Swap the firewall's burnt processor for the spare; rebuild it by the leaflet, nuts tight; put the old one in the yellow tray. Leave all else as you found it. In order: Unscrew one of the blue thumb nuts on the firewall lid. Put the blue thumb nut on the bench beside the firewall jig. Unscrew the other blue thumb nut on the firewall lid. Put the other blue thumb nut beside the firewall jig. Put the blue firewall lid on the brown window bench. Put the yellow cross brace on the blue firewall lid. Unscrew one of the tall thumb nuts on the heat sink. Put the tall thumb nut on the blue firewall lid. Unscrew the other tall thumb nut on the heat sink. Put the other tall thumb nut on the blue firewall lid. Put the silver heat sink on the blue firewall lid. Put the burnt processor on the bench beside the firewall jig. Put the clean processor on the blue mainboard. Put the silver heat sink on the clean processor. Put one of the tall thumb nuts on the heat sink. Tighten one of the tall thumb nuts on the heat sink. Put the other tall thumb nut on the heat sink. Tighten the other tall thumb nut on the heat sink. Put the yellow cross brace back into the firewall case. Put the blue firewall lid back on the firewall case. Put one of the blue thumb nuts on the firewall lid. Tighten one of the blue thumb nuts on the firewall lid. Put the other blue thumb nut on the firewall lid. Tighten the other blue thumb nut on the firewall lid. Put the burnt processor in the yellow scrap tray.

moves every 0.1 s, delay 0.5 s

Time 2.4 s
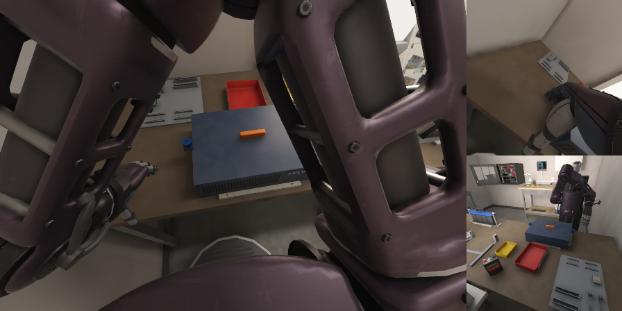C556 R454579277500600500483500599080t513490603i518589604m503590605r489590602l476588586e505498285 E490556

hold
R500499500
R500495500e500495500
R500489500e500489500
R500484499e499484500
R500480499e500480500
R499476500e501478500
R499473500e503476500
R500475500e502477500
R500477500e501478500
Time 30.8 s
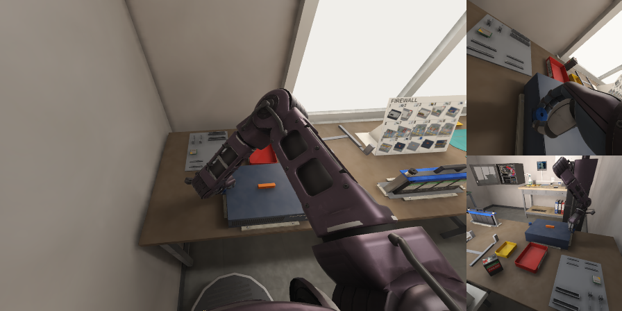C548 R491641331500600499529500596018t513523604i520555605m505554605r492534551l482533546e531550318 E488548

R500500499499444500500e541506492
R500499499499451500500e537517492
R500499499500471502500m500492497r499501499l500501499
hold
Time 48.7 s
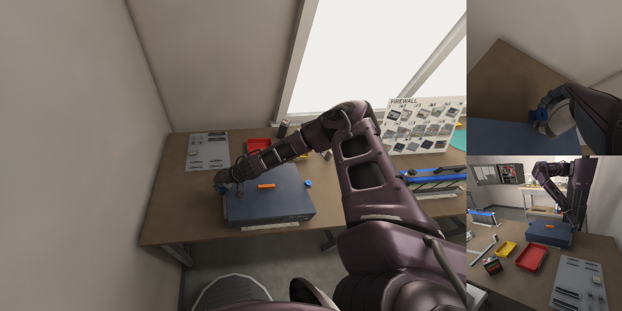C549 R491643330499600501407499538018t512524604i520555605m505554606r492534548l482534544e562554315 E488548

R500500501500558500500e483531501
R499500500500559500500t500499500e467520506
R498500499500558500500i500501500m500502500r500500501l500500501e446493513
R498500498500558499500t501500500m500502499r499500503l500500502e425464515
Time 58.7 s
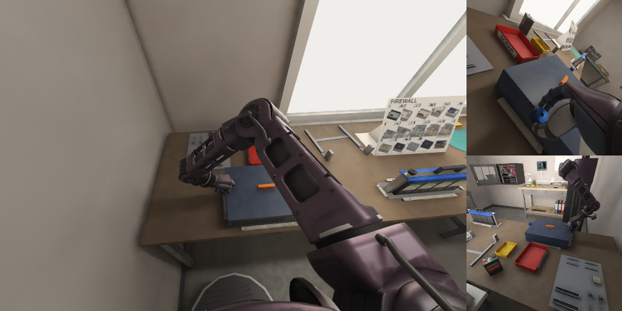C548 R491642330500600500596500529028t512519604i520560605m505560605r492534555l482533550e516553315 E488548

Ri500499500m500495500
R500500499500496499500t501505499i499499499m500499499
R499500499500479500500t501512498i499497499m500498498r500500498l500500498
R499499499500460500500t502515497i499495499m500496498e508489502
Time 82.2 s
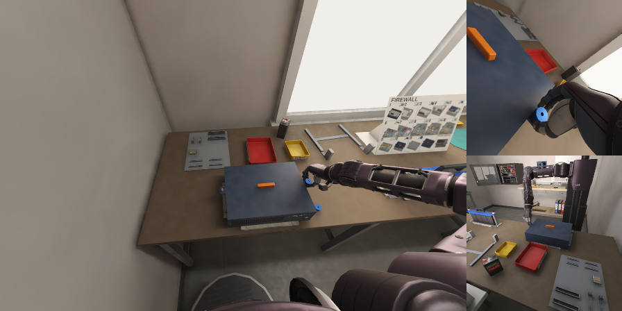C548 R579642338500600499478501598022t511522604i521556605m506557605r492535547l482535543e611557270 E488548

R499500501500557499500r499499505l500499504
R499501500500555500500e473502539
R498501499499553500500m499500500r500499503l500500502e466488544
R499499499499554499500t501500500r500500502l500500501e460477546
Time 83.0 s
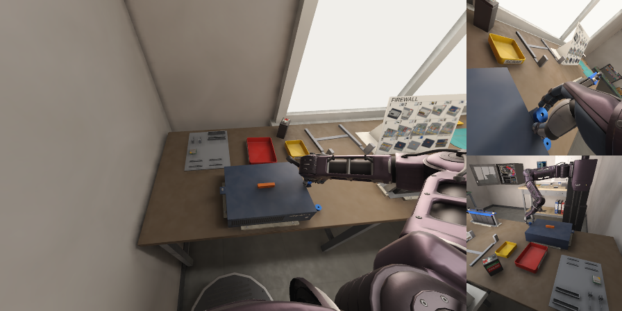C548 R578643338499600500593501536027t512519604i520559605m506559606r492533552l482534547e598560292 E488548

R499498500500518500500l500500501
hold
R499499499500500500500
hold
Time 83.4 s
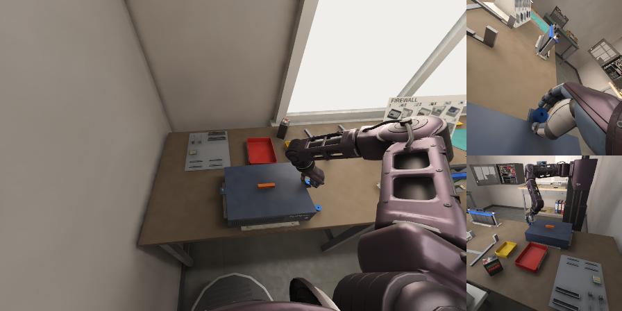C548 R579642338500600500590500457027t513519604i520559605m505559606r492534555l482533549e583554305 E488548

Rt500502500i499498500m500497499
Rt500504500i499496500m500494499
Rt500504500i500496500m500495500
Rt500504500i500496500m500496500
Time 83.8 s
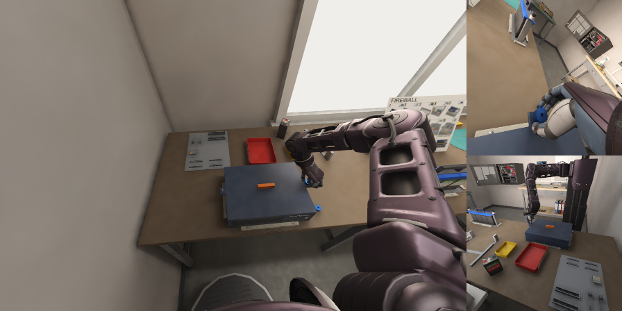C548 R579642338500600500582500443027t513519604i520559605m505559606r492534555l482533550e581554307 E488548

Rt500499500i500496500m500501500
R500500499500499500500t500501500i499500500m500499500
Rt500507498i500498499m500496498r500500499l500500499
R499500499500483500500t501512497i500496499m500494498r500500497l501500498
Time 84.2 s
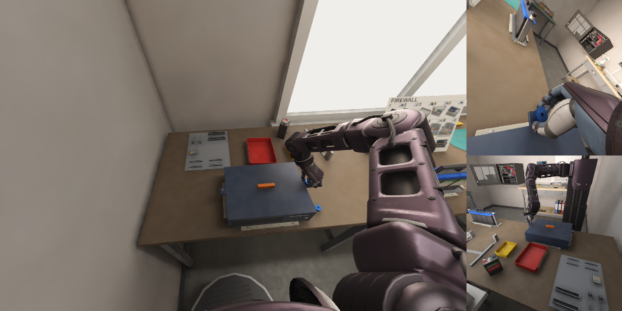C548 R579642338500600500582500443021t513522604i520556605m505555605r492534555l482533550e581554307 E488548

R499499499500461500500i500496499
R500499499500448500500i499496499l501500498e515487489
R500499499500444500500t500512497i499495498m500495498r500500498l500500498
R499499498500443500500t500513496m500494498r500500498l500500498e533502473
R499500499500443501500t500515496i499494499r500500498l500500498e543515461
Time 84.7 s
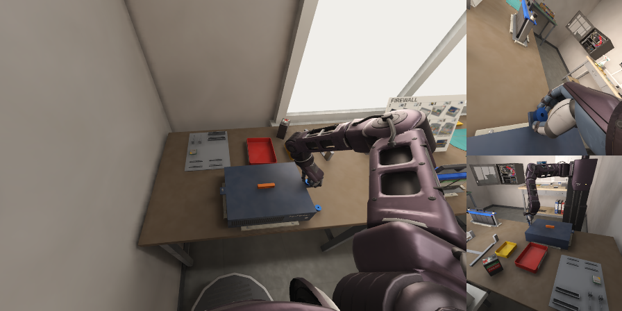C548 R579642338500600500587500451019t513522604i520555605m505554605r492534554l482533549e581553306 E488548

R499500499501443501500r500500498l500500498
R499499499501444500500i499493498r500500498
R498500499501444500500r500500498l500501498
R499500500500444500500
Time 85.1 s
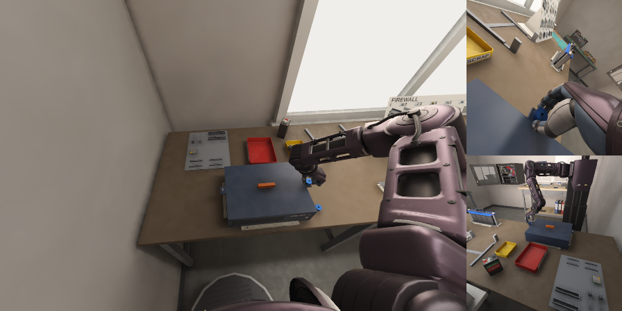C548 R579641338500600499596500527019t514523604i520555605m505554605r492534552l483533547e591549299 E488548

R500499500500449500500
R500499499500458501500t500513496m500492497r499501499l500501499
R499500499500464501500
R499499500501472500500
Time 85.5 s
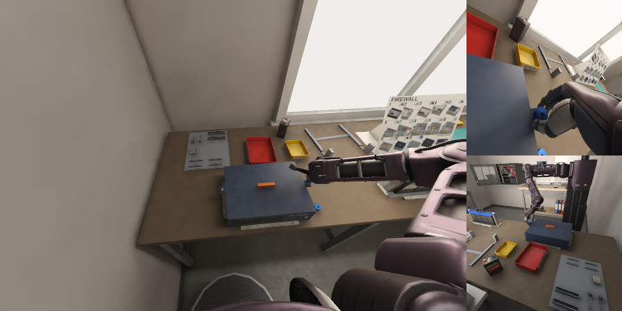C548 R578641338500600500546500589018t513524604i520555605m505555605r492534549l482533545e605553282 E488548

R499499500501485500500
Rr500501499l500501500
Rt500511497i499494499m500494498
Rt500509498i500495499m500495498r500501499
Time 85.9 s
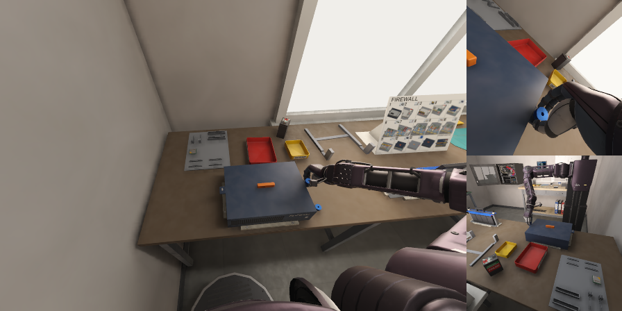C548 R578641338500600499483501599018t513524604i520555605m505555605r492534548l482534543e611556270 E488548

Rt500505499i500497499m500497499
Rt500501500i500500499m500499500r500499500
R499500499500508500500t500499500i500502500m500502500
R499500499499522500500t500497500i500504500m500504500
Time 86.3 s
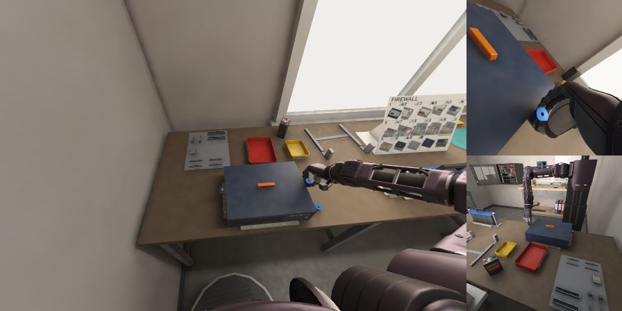C548 R579641338500600500470500595018t513524604i520555605m505554605r491535547l482535543e611556270 E488548

R499500499500533500500
R499499500501540499500
R499499501501549499500i499500500
R499500501500554500500i500499500m500501500r500500501l500499500
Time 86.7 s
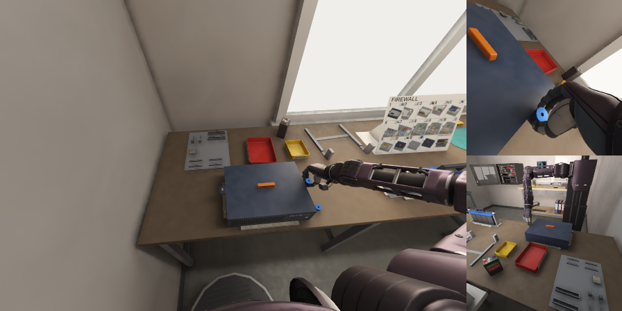C548 R579641338500600500474500597021t513522605i520556605m505555605r492535547l482535543e611556270 E488548

R498500500500557500500i500500501l500499501e481513531
R499500499500557500500i500501500r500500504l500499502
R498502498499555500500r500499504l501498505e470496541
R498500499499555500500r500501504e460479549
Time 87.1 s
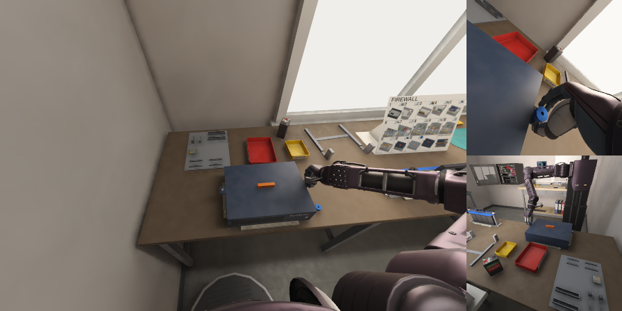C548 R579641338500600500531500595026t513520604i520559605m505559605r492534547l482535543e609557276 E488548

R500497501500556499500r500500504l500500503
R501497500500558499500r500500503l500500502
R500498499499558499500r500499502
R499498500499549500500
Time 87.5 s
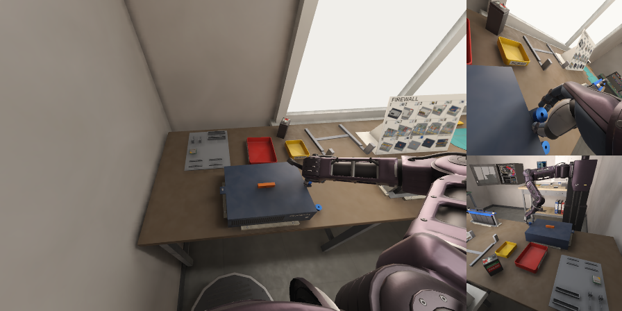C548 R578642338499600500590501544027t513520604i520559605m505560605r492534551l482534546e599560290 E488548

R498498501500527500500r500500501l500500501e484497510
R499499500500509500500
hold
hold
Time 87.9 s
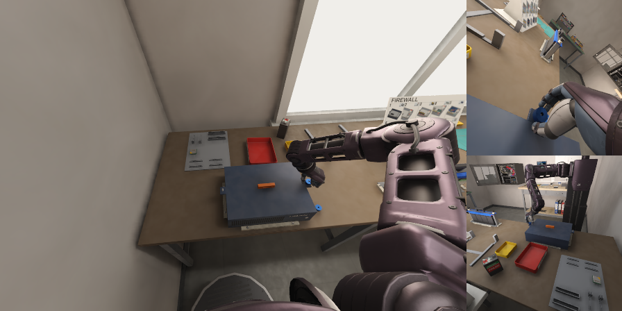C548 R579642338500600500593500464027t513519604i520560605m505560605r492534555l482533549e584554304 E488548

Rt500505500i500496500m500495500
hold
R500499499500499500500t500505500m500495500
Rt500499500i500496501m500495500
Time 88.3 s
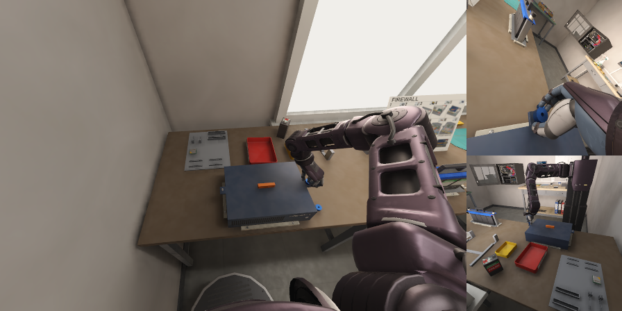C548 R579641338500600500582500442027t513519604i520560605m505560605r492534556l482533550e580552307 E488548

Rm500500499
R499499499501496500500i500495500
R499499499501477500500t500506499i500498499m500497499
R499499499500456500500t501511498i499496499m500494499r500500498l501500499
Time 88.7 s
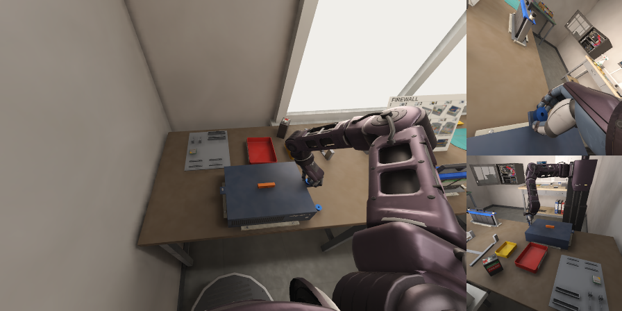C548 R579641338500600500582500443021t513522605i520556605m505556606r492534556l482533550e580552307 E488548

R499499499500445500500t501514497i499494498m500493499l501500498
R499499499500444500500t500515496i499493498m500493498r500500497
R499500499500444500500t500515495i499492497m500493497l501500498e537508469
R499500499500443501500t500515495i499491497r500500498l501500498e546519456
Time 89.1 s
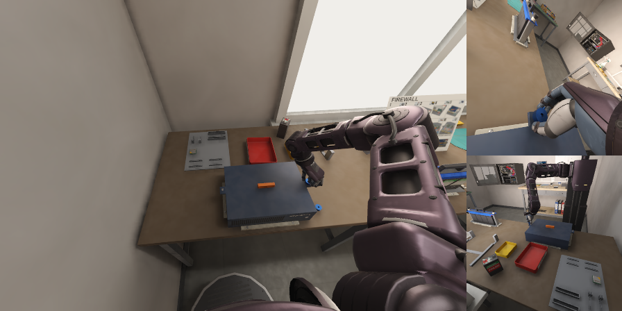C548 R579641338500600500589500454021t513521605i520554606m505555605r492534556l482533550e581551306 E488548

R498500499500443501500r500500498
R498500499501444500500m500492497r500500498l500500498
R498500499501444500500t499514496r500500498l500500498
R499499499500445500500
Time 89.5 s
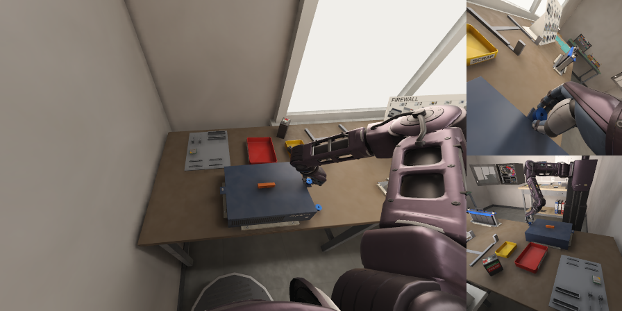C548 R579641338500600499595500533018t514523604i520554606m505553605r492534553l483533548e592550298 E488548

R500499499500452501500t501514496r500500498l500501498
R500500498500461501500
R499500498500466501500
R499499499500476500500r500501499l500501499
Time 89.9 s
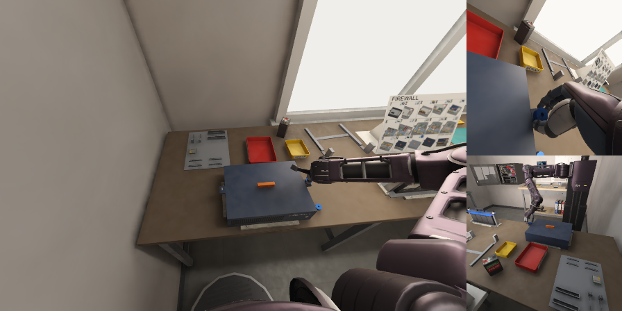C548 R578640338500600499541500591018t513523604i520554606m505554605r492534550l483533545e606554280 E488548

R500499499501489500500
hold
hold
Rt501513496i498492497r499501499l500501500
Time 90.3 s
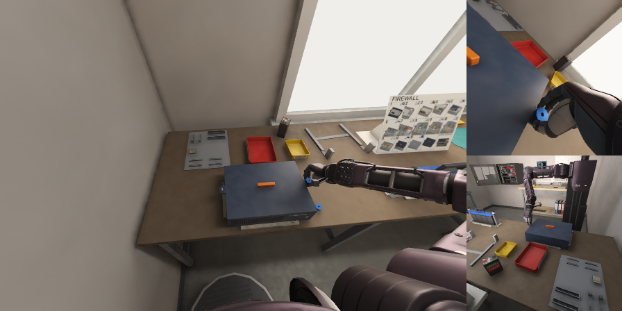C548 R578640338500600499480501598018t512523604i520554606m505554605r492534549l482534544e611556269 E488548

Rt501506499i499496499m500496499r500501500
R499500499499504501500t500499500i501500500m500501500r500499500l500499500
R499500499499516501500t500498500i501502500m500502500r500499500l500499500
R500500499499529500500t500496500i500504500m500504500
R500500500500537500500
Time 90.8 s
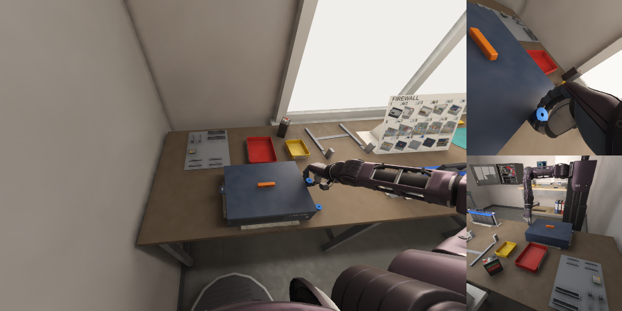C548 R579640338501600501469500595018t512523604i520554605m505554605r492535548l482535543e611556268 E488548

R500499501500545500500t500499500
R500499501500553500500i500501500
R499500500500557499500i500502500m500501500r500500502l501500501
R499500500500557499500i500501500r500500505l501498502e478513534
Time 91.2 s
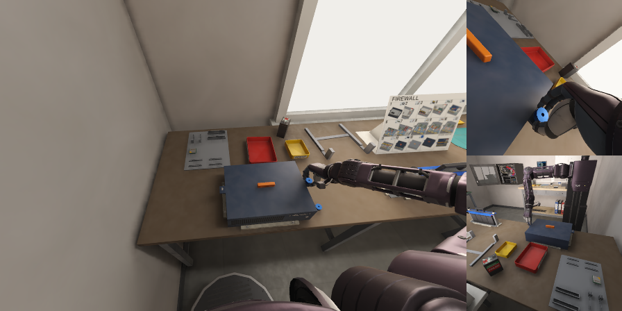C548 R578640338500600499490501599024t512521604i521557606m505558606r492534548l482534543e611556269 E488548

R498501500499558500500t500499500l500499504e474508537
R498502498499558500500e464489546
R499499500500557499500r500500502l500500502
R501497501500557498500l500500501
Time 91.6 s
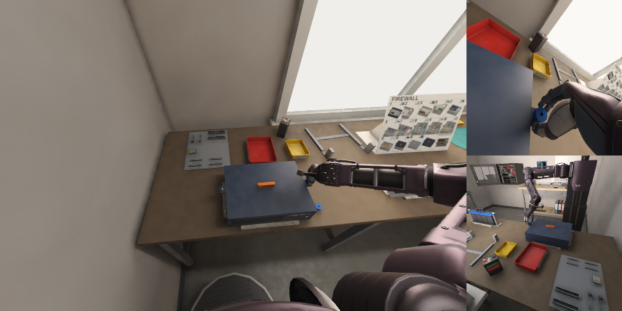C548 R579640338499600500557500582027t512520604i520559606m505559606r492534548l482534543e606557281 E488548

R501498500499558499500r500500502l500500501
R500497500499555500500l500500501e466490524
R498498500500537500500r500500502l501500501
R498498501501515500500l501500502
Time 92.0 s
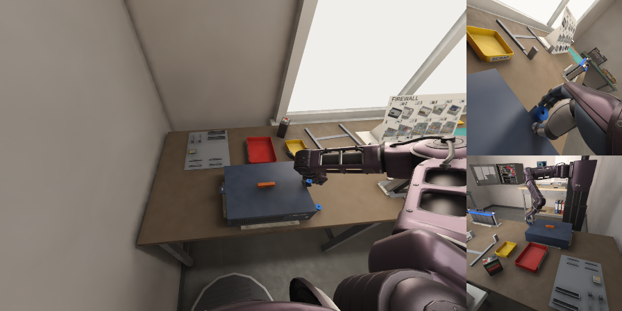C548 R578641338499600500599501514028t512519604i520560606m505560606r492534553l482533547e593555297 E488548

hold
hold
R500499499t500504500i499494499m500494499
Rt500505500
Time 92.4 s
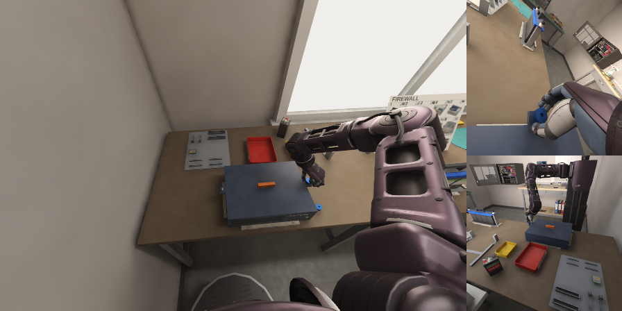C549 R579640338500600500583500445028t512519604i520560606m505560606r492534555l482533548e581551307 E488548

Ri500495500m500494500
Rt500499500i500496500m501500500
R499499499500499500500t501505499i500499500m500498499r500500499
R499500499500495500500t501511497i499497499m500496498r500500498l500500498
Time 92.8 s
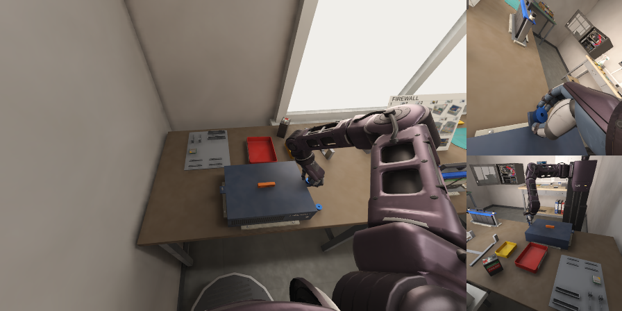C548 R579640338500600500582500443026t512520604i520558605m505558606r492534556l482533550e580551307 E488548

R499500499500477500500t502516495i499495498m499493497r500500497e504493497
R500499499500457500500t501514496
R500499499500446500500t501514497i499493498m500493498r500500498l501500498
R500499499500443500500t501514496r500500498
R499499499500443500500r500500498l500500498e538509468
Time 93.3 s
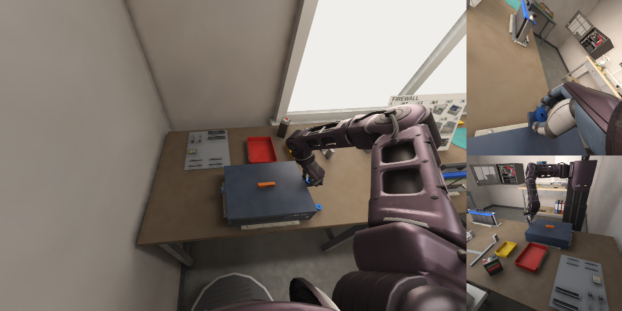C548 R579640338500600500584500445020t513522604i520555605m505555605r492534555l482533549e581551307 E488548

R499500499500443500500t500514496r500500498l500500498e545519457
R499500499501444501500
R499499499501443501500r500500498l500501498
R498500499500444500500
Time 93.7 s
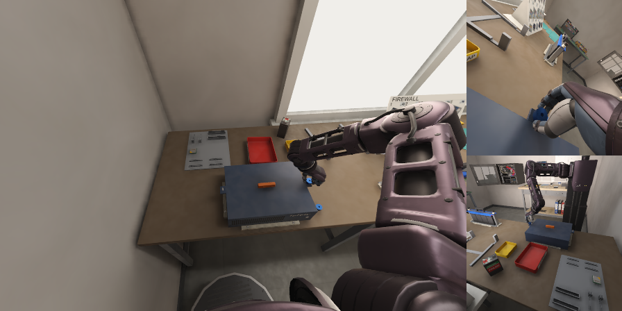C548 R579640338500600499599500513018t513523604i520554605m505553605r492534552l483533547e588548301 E488548

R499500499500445500500
R499499499500452500500t499513496r500501499l500501499
R499499499500460501500
R499500499500465501500
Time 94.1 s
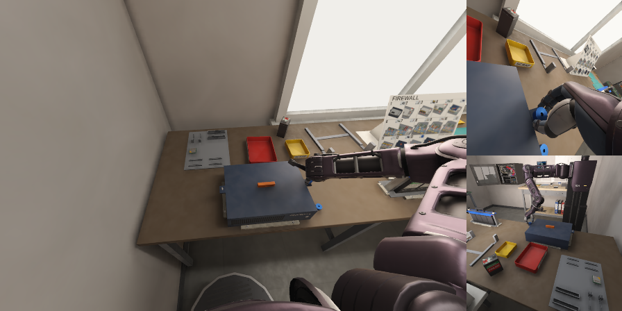C548 R579639338500600499558501581018t514524604i520555605m505554605r492534550l482533545e604553283 E488548

R499499499501476501500i499492498m500492497r499501499
hold
R499499500500498500500
hold
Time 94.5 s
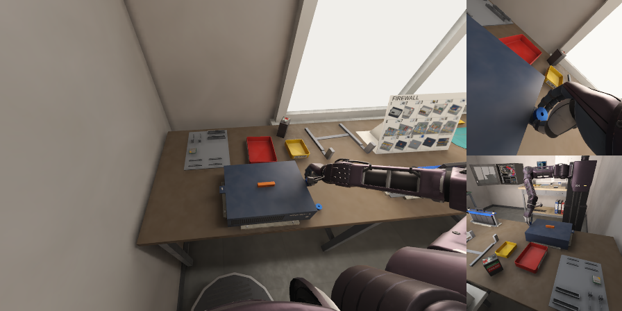C548 R578639338501600499492501600018t512524604i520555605m505555605r492534548l482535543e611555270 E488548

hold
Rt501512497i499493498r500501499
R499500499500503500500t501505499i500497499m500497499
R499500499499515500500t500499500i500501500m500501500r500499500
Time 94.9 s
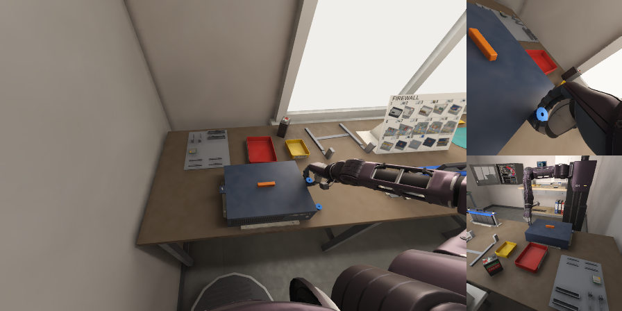C548 R578639338500600500470500595018t512524604i520555605m506555605r491535547l482535543e612556268 E488548

R499500499499528500500t500498500i500503500m500503500r500499500
R499500499500535500500t500497500i500504500m500504500
R499499500501543500500t500497500
R499499500501551500500t500498500
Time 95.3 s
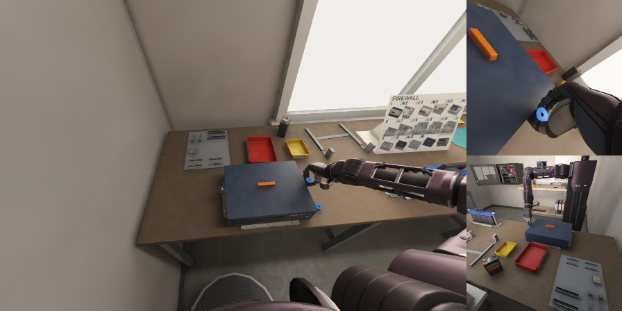C548 R579639338500600500471500596019t512523604i520555605m506554605r491536547l482535543e612556268 E488548

R499500501501556500500m500501500r500500501
R499500500500557500500t501500500r500499503l500499501e480515531
R498500500499552500500l500498504
R498501498498544500500t501499500r500499505l500499503e475497534
